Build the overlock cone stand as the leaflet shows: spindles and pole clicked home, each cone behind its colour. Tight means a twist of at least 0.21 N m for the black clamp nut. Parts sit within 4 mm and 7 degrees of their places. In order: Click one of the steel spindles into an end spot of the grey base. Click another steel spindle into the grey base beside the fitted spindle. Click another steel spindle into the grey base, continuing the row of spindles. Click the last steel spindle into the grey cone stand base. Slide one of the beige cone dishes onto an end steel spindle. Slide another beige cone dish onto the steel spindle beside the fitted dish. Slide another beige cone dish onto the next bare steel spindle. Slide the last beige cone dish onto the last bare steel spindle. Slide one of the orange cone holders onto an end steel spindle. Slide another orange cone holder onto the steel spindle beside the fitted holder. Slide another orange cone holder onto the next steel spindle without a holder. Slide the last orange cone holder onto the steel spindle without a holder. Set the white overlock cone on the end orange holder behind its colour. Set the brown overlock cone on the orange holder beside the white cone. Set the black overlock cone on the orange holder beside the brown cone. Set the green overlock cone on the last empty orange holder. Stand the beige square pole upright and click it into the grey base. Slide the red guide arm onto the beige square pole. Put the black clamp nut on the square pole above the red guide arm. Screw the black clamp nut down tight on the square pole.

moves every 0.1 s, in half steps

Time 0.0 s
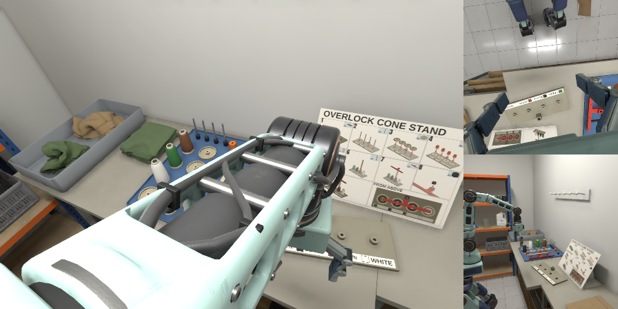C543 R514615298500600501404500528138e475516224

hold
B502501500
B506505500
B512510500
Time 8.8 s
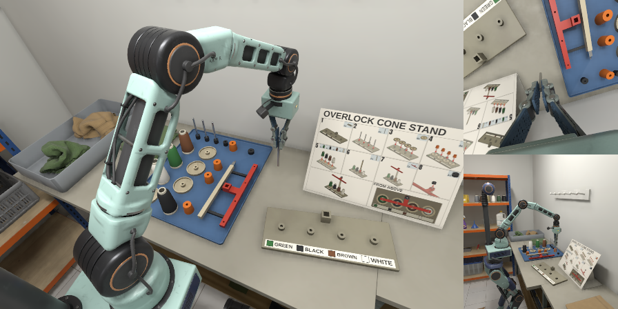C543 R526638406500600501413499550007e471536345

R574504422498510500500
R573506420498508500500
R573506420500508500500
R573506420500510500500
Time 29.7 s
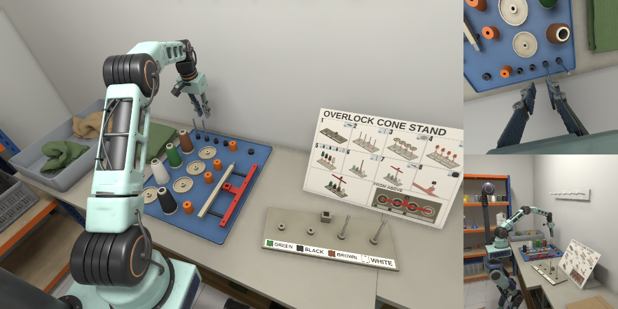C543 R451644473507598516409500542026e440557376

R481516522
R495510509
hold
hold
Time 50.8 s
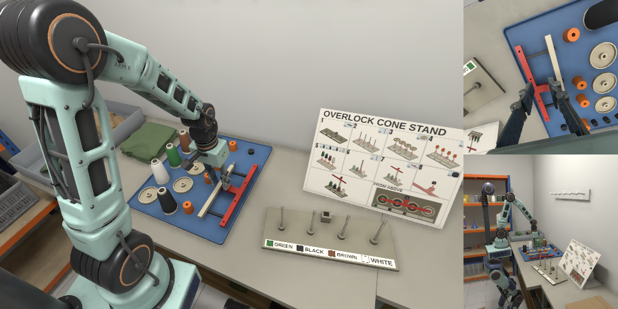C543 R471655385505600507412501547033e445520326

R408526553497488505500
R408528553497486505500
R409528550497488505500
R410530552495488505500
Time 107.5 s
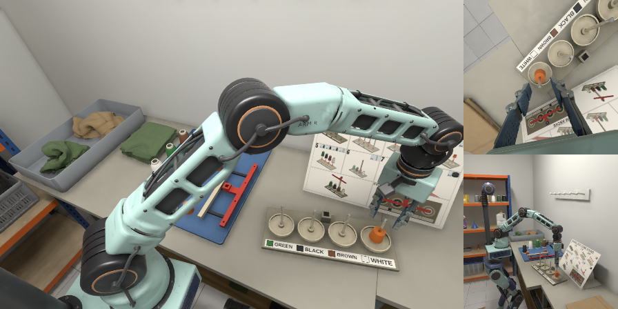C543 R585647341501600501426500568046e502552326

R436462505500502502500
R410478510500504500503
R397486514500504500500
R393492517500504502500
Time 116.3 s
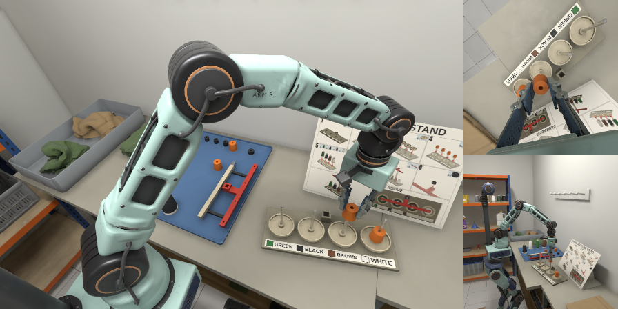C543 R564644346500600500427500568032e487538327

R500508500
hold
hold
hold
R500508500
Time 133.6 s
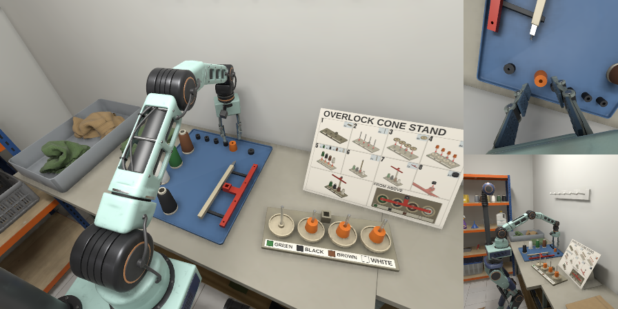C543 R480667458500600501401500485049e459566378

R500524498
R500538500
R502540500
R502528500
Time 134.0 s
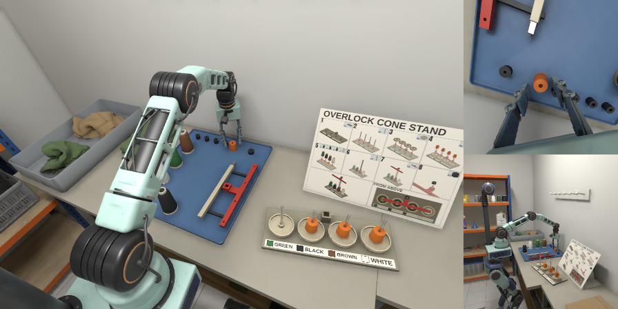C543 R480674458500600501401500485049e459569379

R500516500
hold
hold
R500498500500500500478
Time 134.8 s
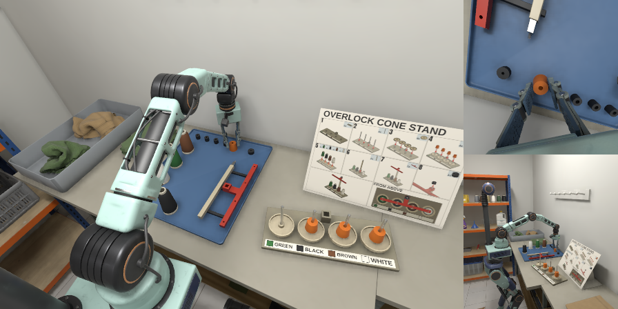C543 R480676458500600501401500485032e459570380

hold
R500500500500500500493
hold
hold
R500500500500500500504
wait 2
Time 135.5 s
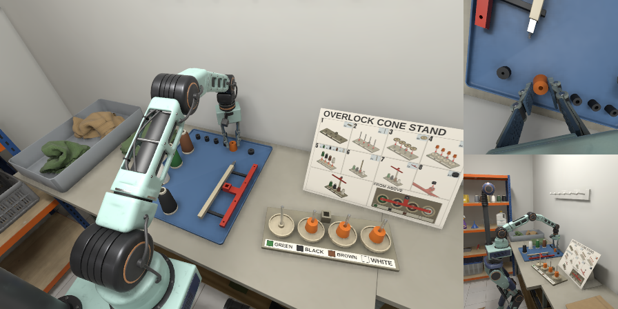C543 R480676458500600501401500485032e459570380

R502488498
R505476491
R513464467500504500500
R522460441500510500500
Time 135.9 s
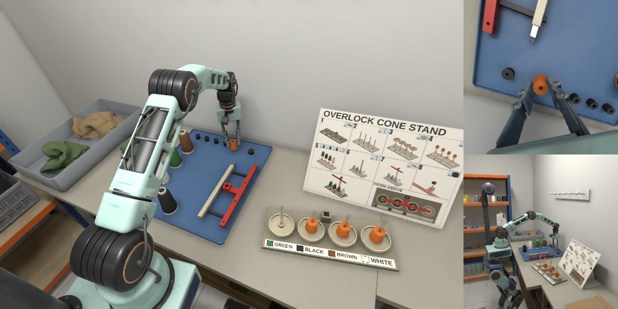C543 R482672455500600501401500487032e460565377

R531456422500516500500
R535458411498522500500
R537460408498524500500
R539462408498524500500
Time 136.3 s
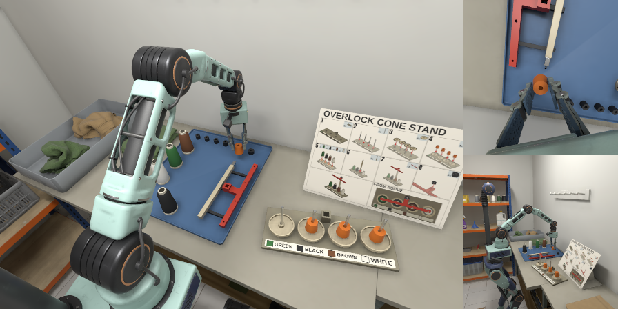C543 R489662436500600502400500502032e461548365

R538464404498524500500
R536466404498526500500
R538466406498526500500
R538466406498524502500
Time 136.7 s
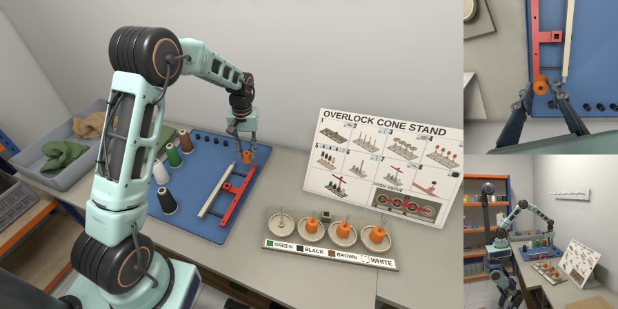C543 R497655415501600502402500521032e461536351

R538468406498524502500
R538470404498524500500
R538470404498524500500
R538470404498524500500
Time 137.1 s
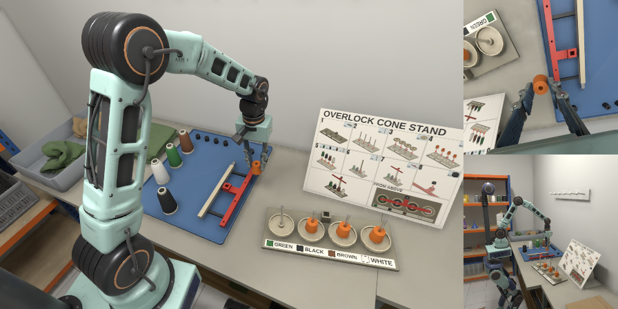C543 R505648394500600502408499538032e460528337

R538472404498526500500
R538474406498526500500
R538478406498524500500
R538480404498522500500
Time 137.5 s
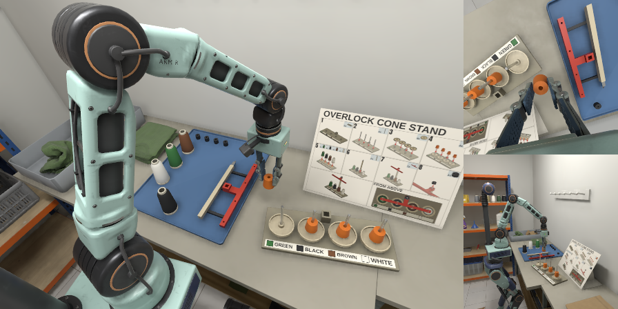C543 R514642373500600502417499555032e457523326

R537484410498518500500
R531492423498514500500
R520504450
R510512476498502498500
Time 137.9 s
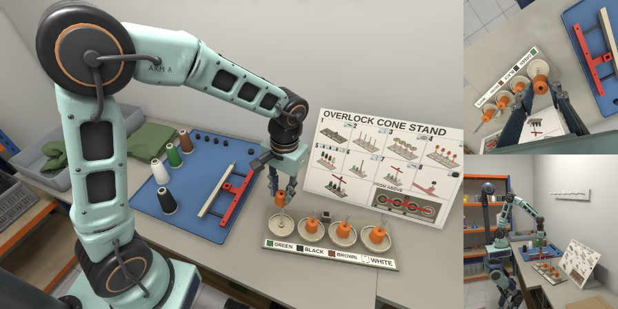C543 R520641357500600501423499564032e457521320

R503510493
hold
R500500500
hold
R500502500
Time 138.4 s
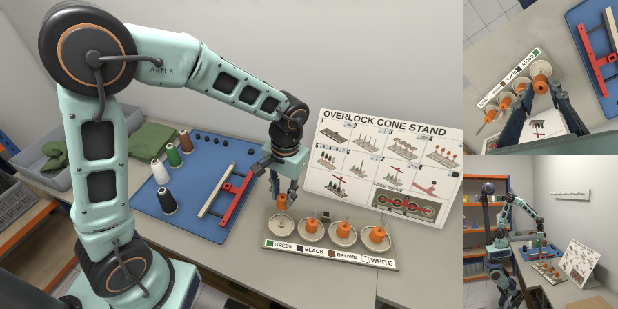C543 R520642356500600500423500564032e457521321

R500506500
R500512500
R500514500
R500512500
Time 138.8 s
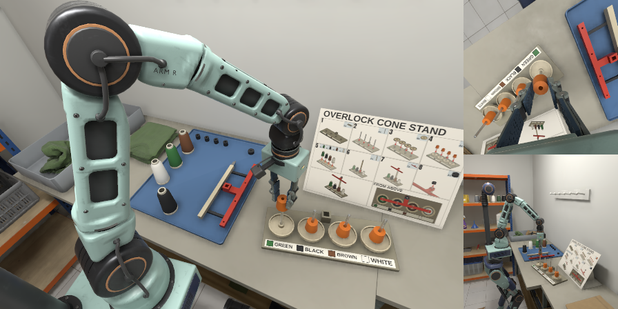C543 R521644356500600500423500564032e458522322

R500508500
hold
hold
hold
R500508500
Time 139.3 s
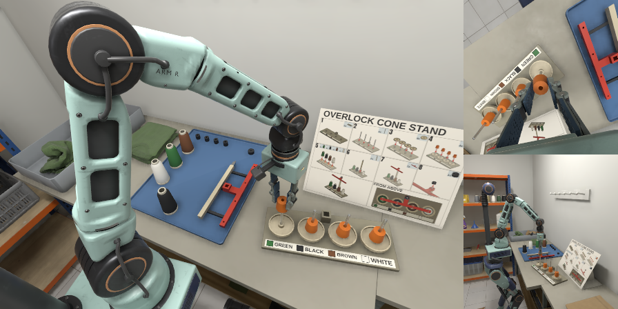C543 R521645356500600500423500564032e459522322

R500518500
R500536500
R500552500
R500566500
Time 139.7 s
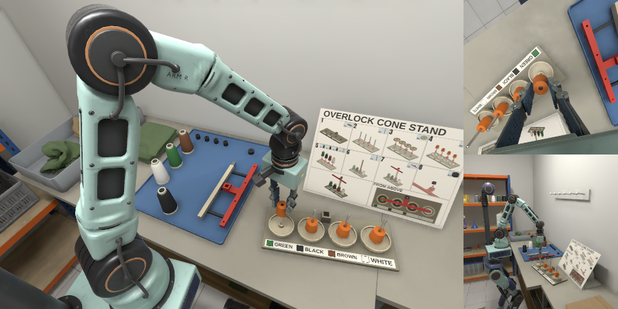C543 R521653356500600500423500564032e463524325

R500570500
R500558500
R500542500
R498526500
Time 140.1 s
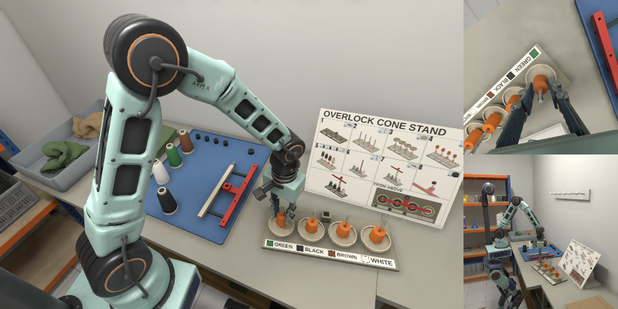C543 R521665356500600500423500564032e469528330

R500516500
hold
R500502500
hold
hold
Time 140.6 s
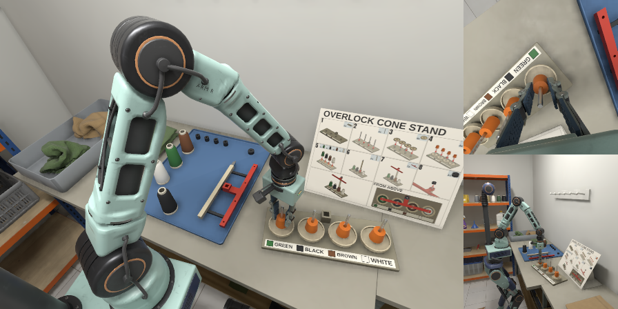C543 R521667356501600500423500564032e471529331

R500500500500500500514
hold
hold
hold
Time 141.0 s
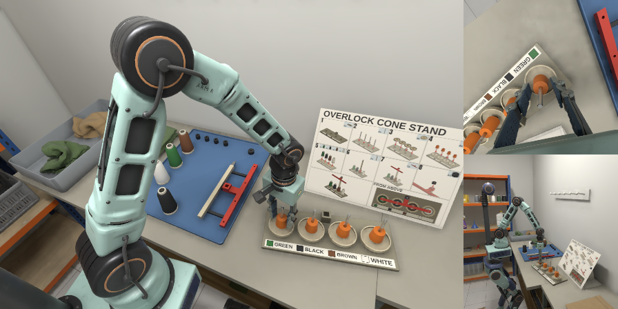C543 R521667356501600500423500564046e470529331

R500492500
R500478500
R500454500
R500428500
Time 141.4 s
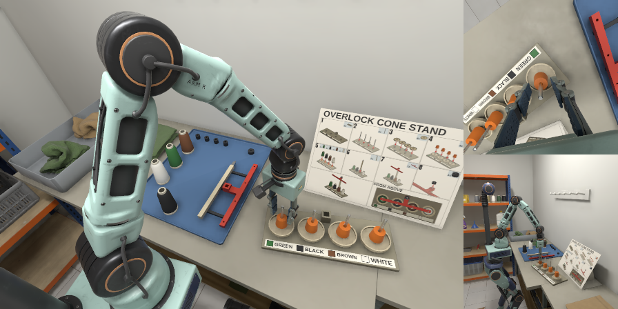C543 R521660356501600500423500564046e467527329

R496416501
R492422503
R474436515500498502500
R445454532500494502500
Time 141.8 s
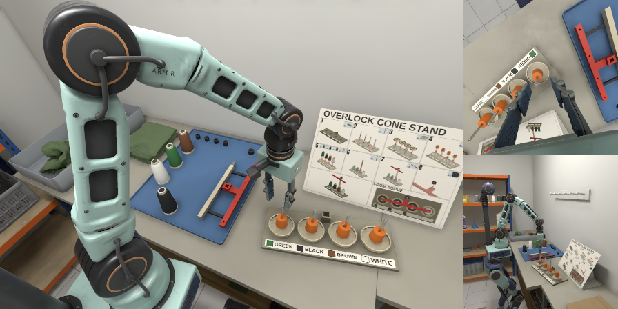C543 R516644358500600501422499563046e458521322

R422468544500490500514
R411480548500488500500
R407488551500486500500
R407492551498486500500
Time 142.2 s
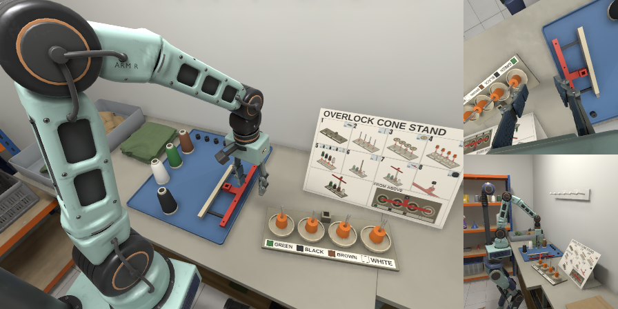C543 R497640369501600501417501555061e448518317

R408494553500486502500
R405496551500486502500
R405496551500484502500
R407498551500484502500
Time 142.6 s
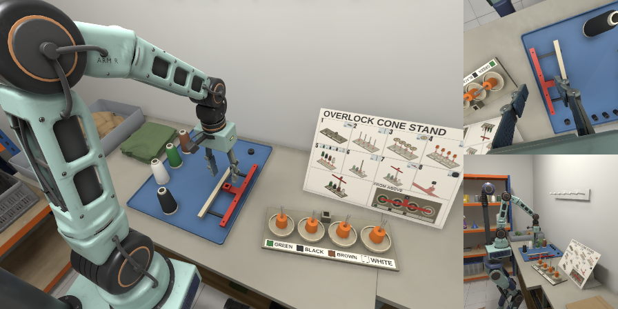C543 R476639380501600500411501545060e443518317

R406502553500486502500
R406502553500486502500
R407502551500486502500
R407504551500486502500
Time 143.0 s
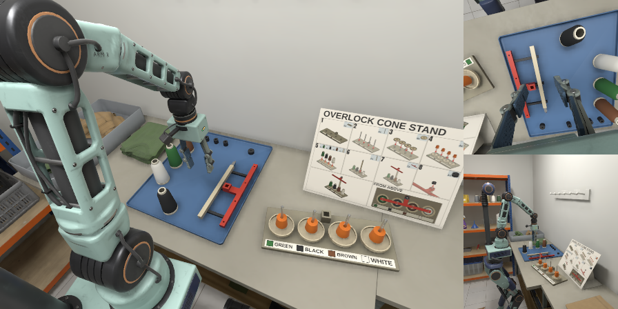C543 R455639392500600500406500535060e440518321

R406506553502484502500
R406508553502484502500
R407508551500486502500
R407508551500486502500
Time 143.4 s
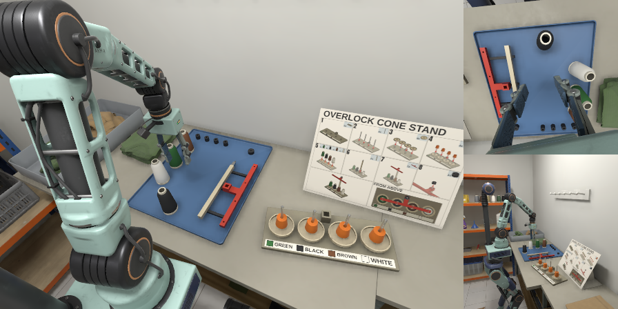C543 R435641403500600500403500525060e438521330

R407510551502486502500
R405514551502486502500
R411516550500488500500
R416520545500490500500
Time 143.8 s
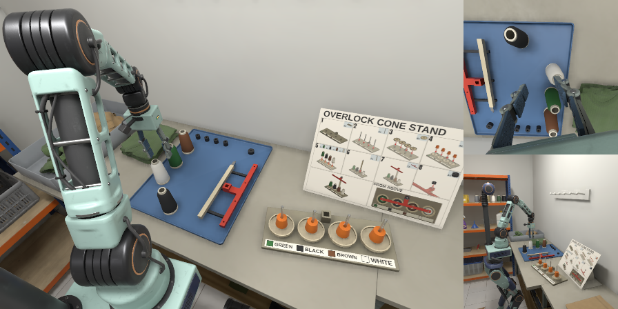C543 R415644414500600500401500515060e433525341

R435522536502494502500
R465522518502496502500
R487516508
R496508503
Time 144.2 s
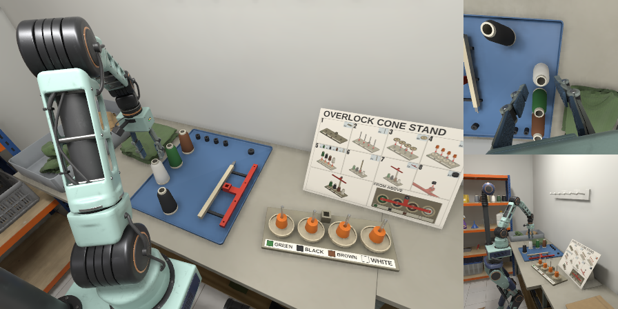C543 R408648418500600500401500512060e430529348

hold
hold
hold
R500510500
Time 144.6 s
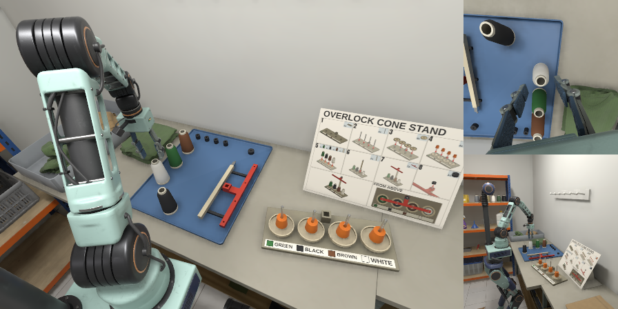C543 R408648418500600501401499513060e430529348

R500522500
R500540500
R500550500
R500544498
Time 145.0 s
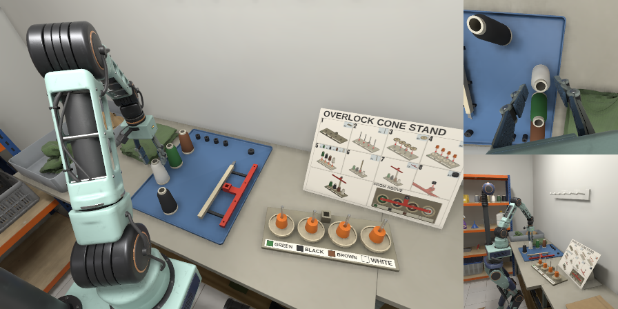C543 R408657418500600500401500513061e429532352

R500530498
R500514500
hold
hold
R500500500500500500479
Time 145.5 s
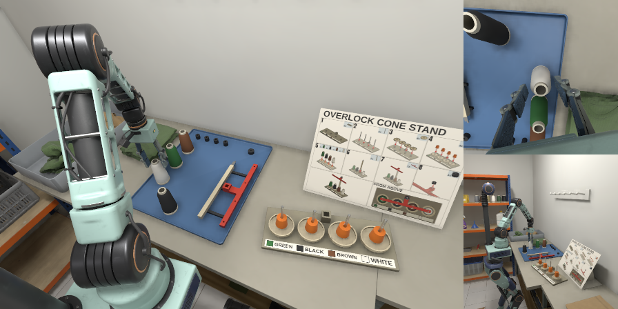C543 R408660418500600501401500513060e429533354

hold
hold
hold
hold
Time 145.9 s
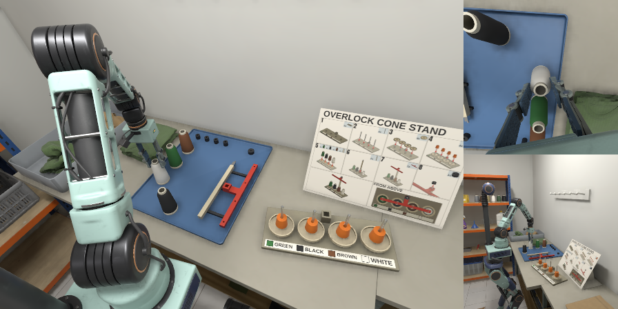C543 R408660418500600501401500513043e429533354

hold
R500500500500500500495
hold
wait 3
R502486500
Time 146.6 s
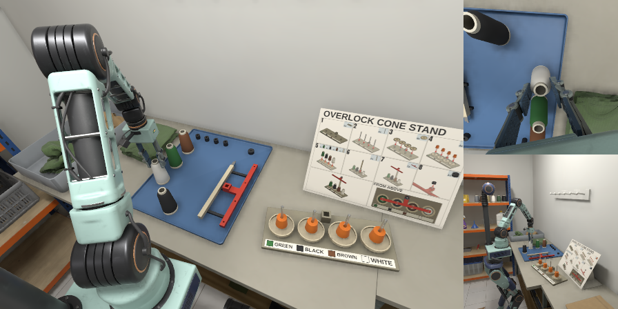C543 R408660418500600501401500513043e429533354

R510472496
R534460486500502500500
R562454473500504500500
R583456465500506500500
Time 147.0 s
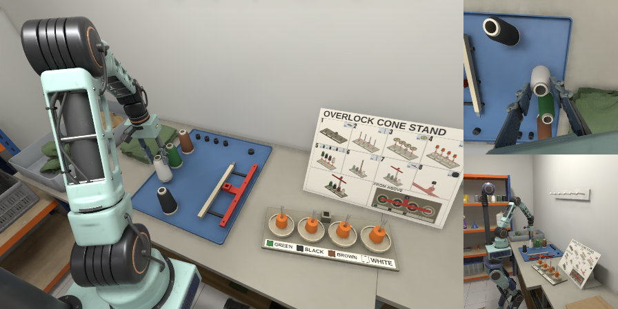C543 R415652415500600501401500514043e432529347

R590460460498508500500
R592466460498510500500
R594470459498510498500
R596472459500510498500
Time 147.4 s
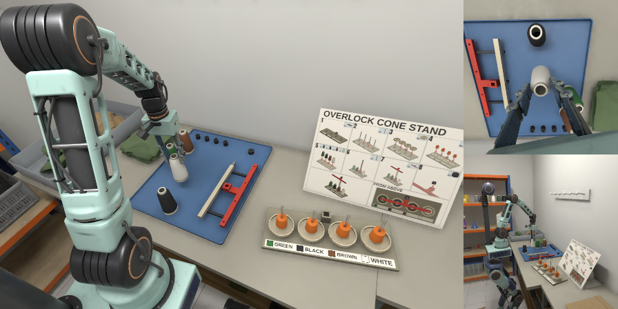C543 R435645406499600501402499521043e438523335

R597472461500510498500
R597474461498510498500
R596476459498512500500
R594476459500512500500
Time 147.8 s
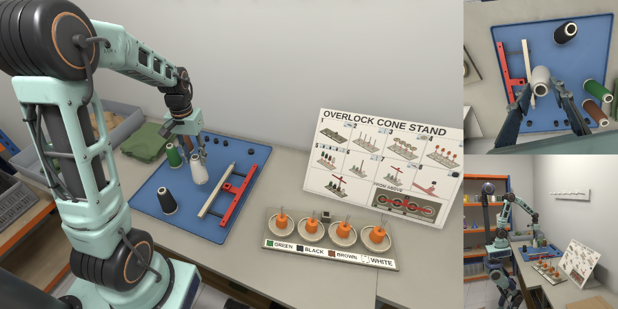C543 R456639397499600501404499529043e442520326

R596476459500510498500
R598478458500510498500
R596480459498510498500
R596480459498510498500
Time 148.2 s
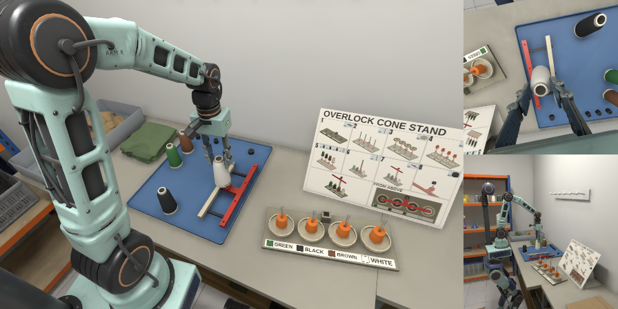C543 R477634388499600501407499536043e444518320

R597480461500510498500
R597480461500512500500
R598482458500512498500
R596482459500510498500
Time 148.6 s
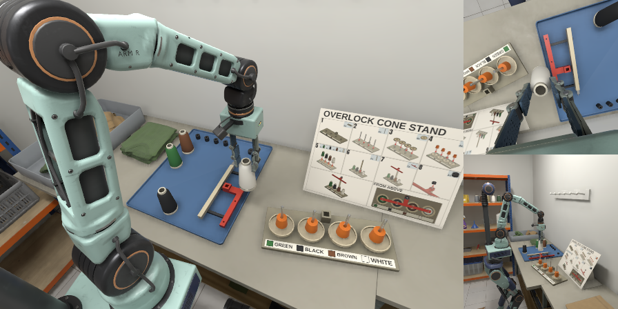C543 R499630379500600501410499544043e448519319

R596482459500510498500
R598484458500510500500
R598486458500510498500
R596486459500510498500
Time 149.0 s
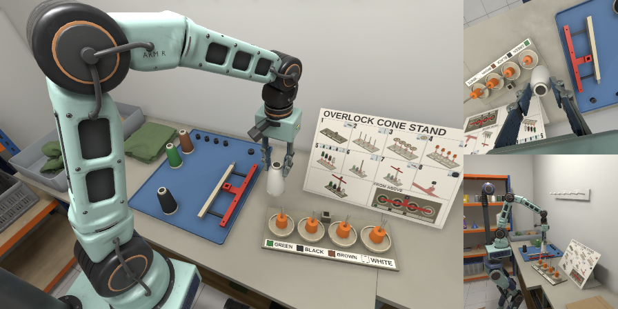C543 R520626369500600501414499550043e456521321

R597486461500512498500
R598486458500512498500
R598488458500510498500
R598488458500510498500
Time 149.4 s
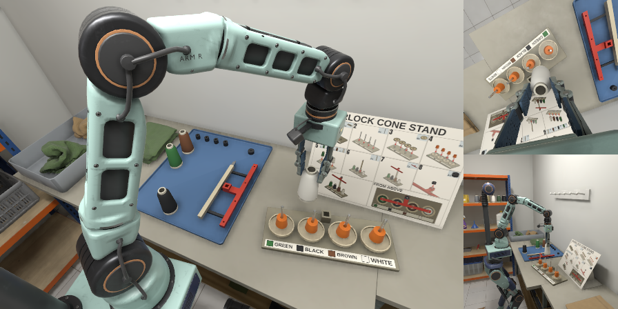C543 R542623360500600501418500557043e466525324

R600490458500510500500
R598492458500510500500
R598494458500512498500
R598496458499510496500
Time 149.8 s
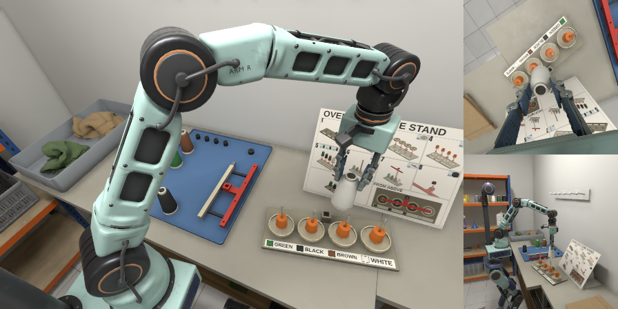C543 R563621351499600501423499564043e481533326

R599500460500508498500
R593508461500508498500
R583514465
R553518479502502498500
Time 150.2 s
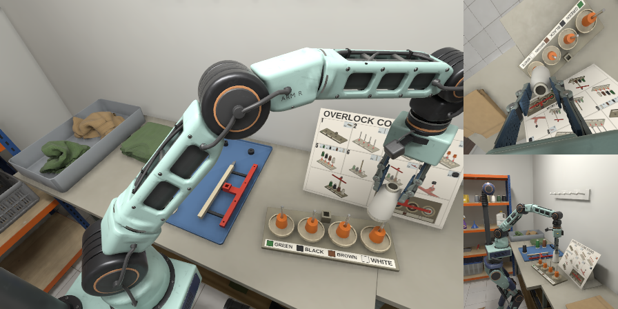C543 R583623342500600500426500568043e497546325

R525522492
R508514499
hold
hold
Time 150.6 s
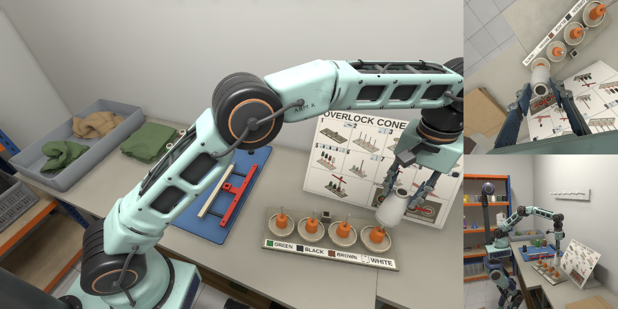C543 R587626341501600501427500568043e500549325

hold
R498510498
R498524498
R498544498
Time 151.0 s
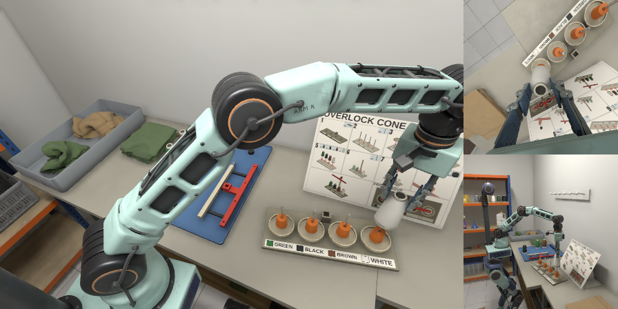C543 R587629340501600501427500568043e500549325

R500564500
R500582500
R500588500
R500574500
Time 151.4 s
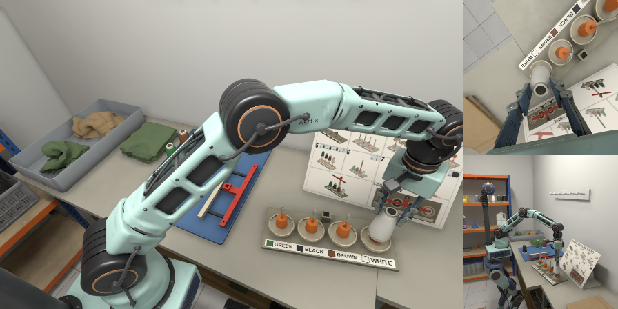C543 R586647340500600501427500568043e502553326

R498556500
R500534500
R500520500
hold
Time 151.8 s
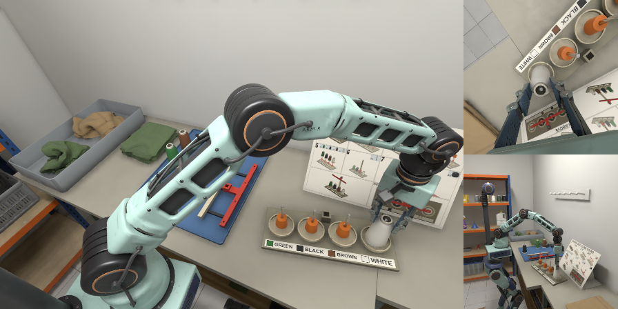C543 R587654341501600501427500568043e504555327

hold
R500502500500500500515
hold
hold
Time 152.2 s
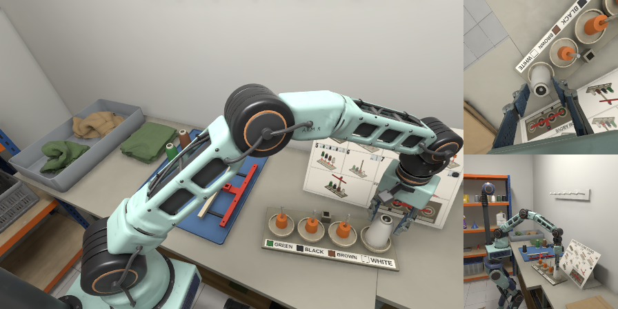C543 R587654340501600501427500568058e504555327

hold
R500496500
R500484500
R498468500
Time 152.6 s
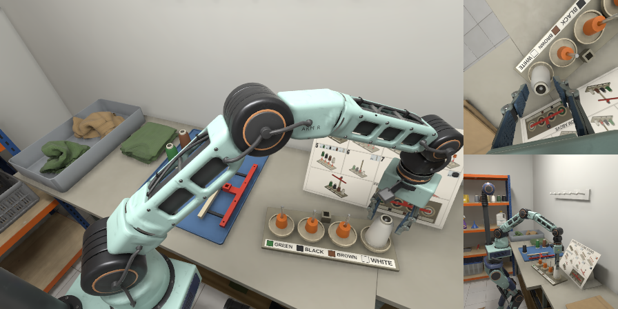C543 R586652341501600501427500568058e504555327

R491454506
R480450516
R453458535500498500500
R428470553498496500503
